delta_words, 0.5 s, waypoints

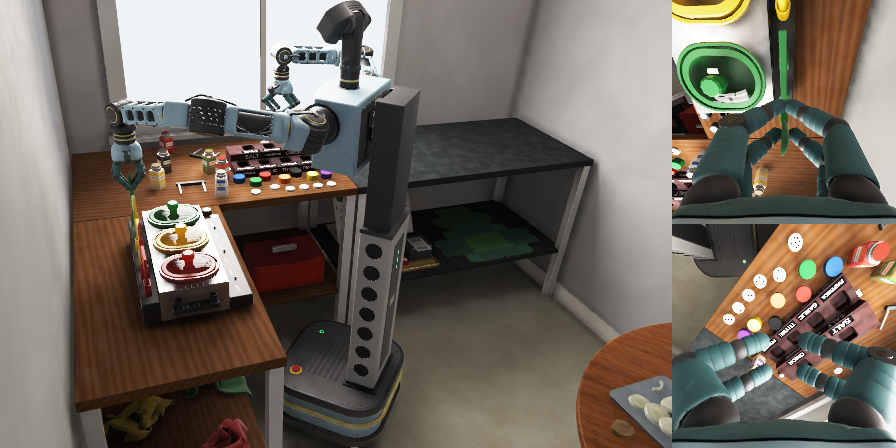R -163 733 2112, 1 100 0, -92 1 38, 24, tips 19 -20 109, 19 20 109, -19 20 109, -19 -20 109. L -562 785 1562, 0 100 1, -94 0 -34, 0, tips 19 8 130, 19 -6 131, -19 -9 131, -19 13 131. Base. Camera 1013, 3 49 87, 100 -6 0

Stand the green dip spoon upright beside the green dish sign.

R near 1t500499500i500501500m500501500r500500500 L down 3 tipaway 0 open 11t500509501i500489501m500492500r500504500 B500500500
